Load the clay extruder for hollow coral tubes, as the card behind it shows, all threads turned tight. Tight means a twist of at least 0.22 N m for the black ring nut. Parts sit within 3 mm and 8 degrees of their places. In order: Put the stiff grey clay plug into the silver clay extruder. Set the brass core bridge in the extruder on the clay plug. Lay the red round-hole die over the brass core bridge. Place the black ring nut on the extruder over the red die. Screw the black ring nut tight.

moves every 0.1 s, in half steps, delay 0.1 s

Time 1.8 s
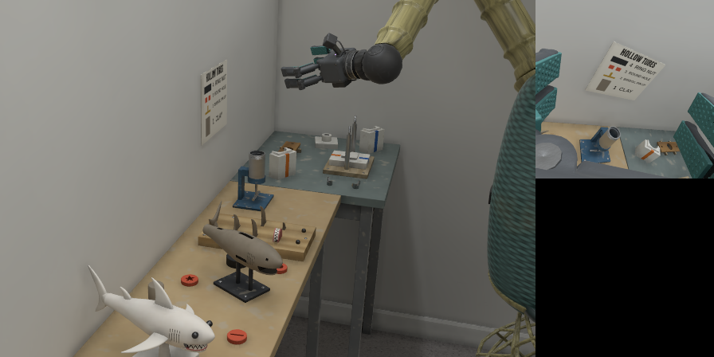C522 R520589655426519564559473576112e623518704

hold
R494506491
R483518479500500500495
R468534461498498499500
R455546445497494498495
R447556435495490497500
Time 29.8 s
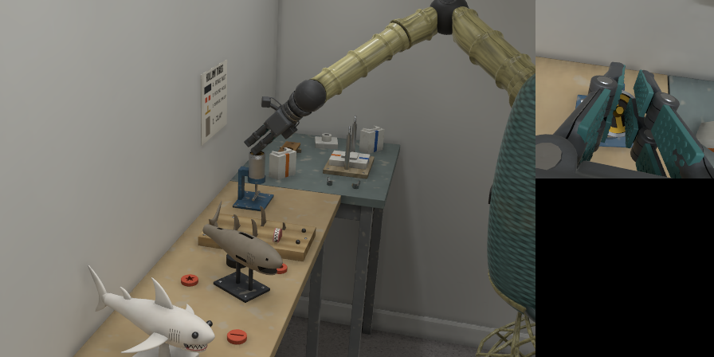C522 R494659718437572529542500591013e629566746

R501500498
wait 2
R500494500
R500488500500500500507
R500478500
R502472494500500500508
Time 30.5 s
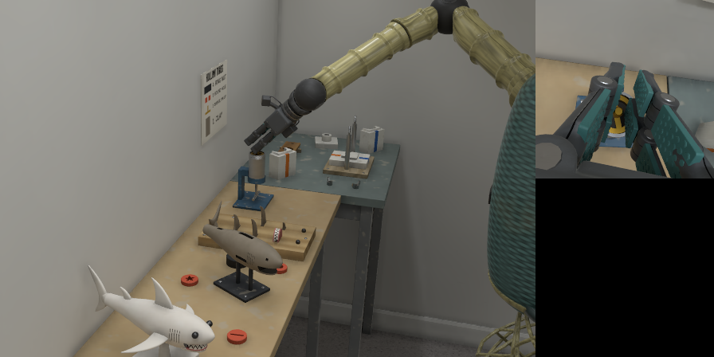C522 R494658718437572529542500591020e630564746

R508468474
R515468450500498500506
R522478421500496500500
R528492401500494500507
R530504395501490498500
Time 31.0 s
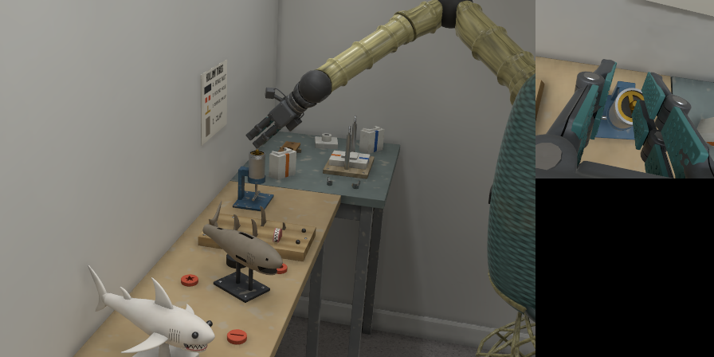C522 R497651708436572528540500592029e631560744

R531510398499488497506
R530514395498486496500
R530516395498486496506
R529518396499486497500
R527520395499486497507
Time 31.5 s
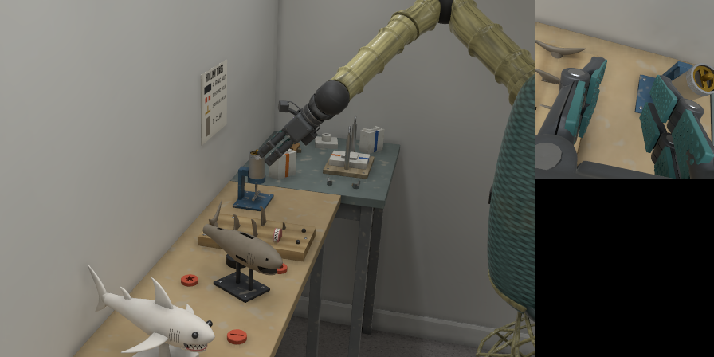C522 R506653680435573521530500595049e624557739

R527524395499486497500
R526526397499486497503
R526528397497486498500
R525530399497486498500
R525532399499486497500
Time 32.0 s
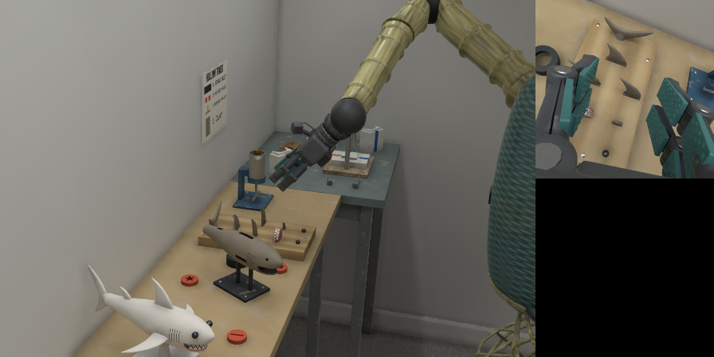C522 R514660650434575511517500599060e608557729

R524536398499486497500
R520540400499486497500
R516546405499488497500
R511552413499490497500
R503554425498494499500
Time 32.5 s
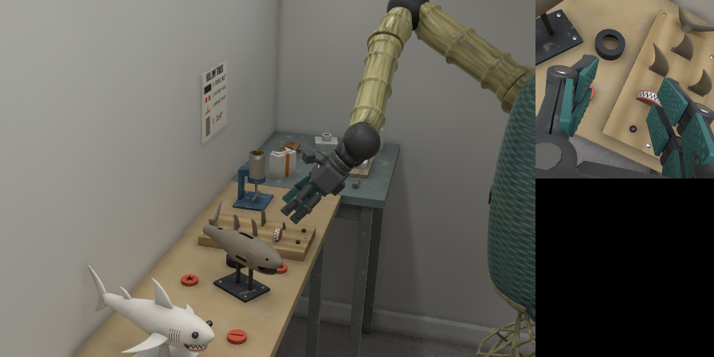C522 R519670626435576504506500600060e593561718

R495546451500496500500
R491534477
R493518493
hold
R500500500
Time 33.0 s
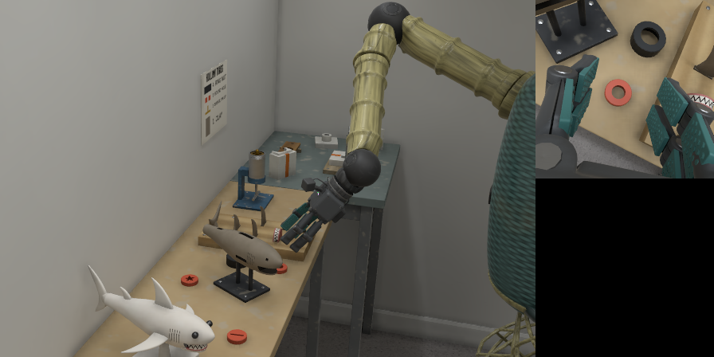C522 R518681615436577502503499600060e581569710

hold
hold
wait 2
R502500501
hold
hold
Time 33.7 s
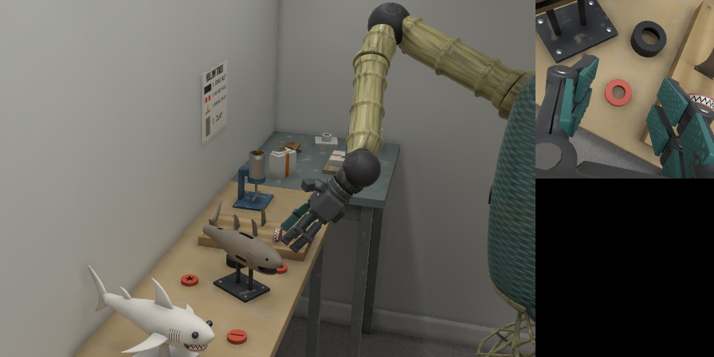C522 R519681615436577502503500600060e581569710

hold
R487520501500500500495
R474540502500500500492
R469552503
R472552503
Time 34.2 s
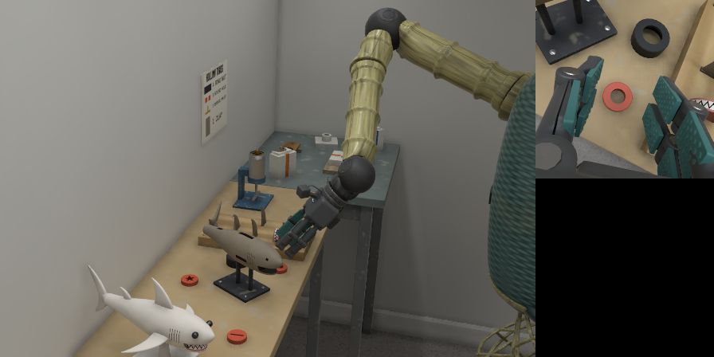C522 R515686615436577502503500600052e579573710

R476544503
R480536501
R486526500
R491518499
hold
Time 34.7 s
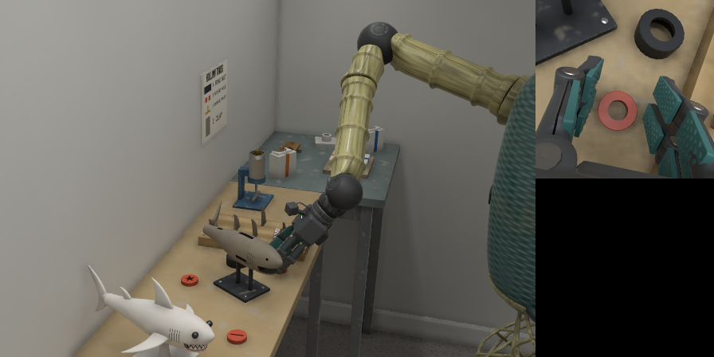C522 R510696616436577502503500600052e575582709

R500502500
hold
hold
R501500498500500500478
hold
hold
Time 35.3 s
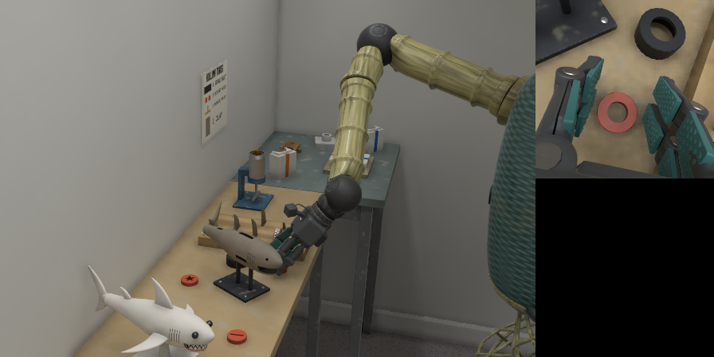C522 R509697616436577502503500600040e575583708

hold
R500498500
R500488500
R499478502
R499462504
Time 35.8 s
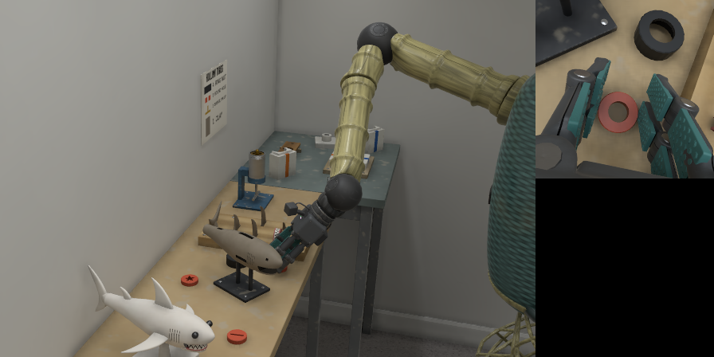C522 R509695616436577502503500600039e575582709

R500448510500502500500
R500434522498504499500
R498424535500506500500
R498422552500508500500
R497424568500512500500
